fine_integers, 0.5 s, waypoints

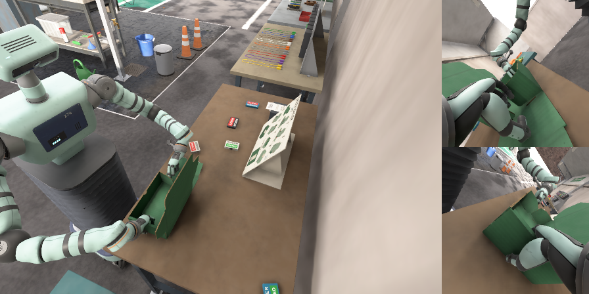R 535 -89 815, 8 4 -100, -12 99 3, 4, tips 13 32 103, 18 47 105, 3 50 102. L 474 166 830, 17 -39 -90, -22 88 -42, 25, tips 14 -13 90, 13 -65 91, 6 -37 63. Base. Camera 942 -302 1695, -31 62 -72, 88 48 4
53485,-8916,81463,-1863,30544,570,379,1324,3239,10336,1832,4748,10457,331,5008,10211,47351,16605,82984,-3826,29267,-6346,2504,1355,-1305,9043,1334,-6483,9116,555,-3655,6269,0,0,0

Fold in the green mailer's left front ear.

53484,-9134,80475,-1890,30527,448,0,1701,6163,8704,1588,2616,9425,352,4705,10100,45971,11602,82725,-3868,29255,-6330,2576,1357,-1280,9049,1309,-6565,9130,556,-3660,6232,14,-18,-3
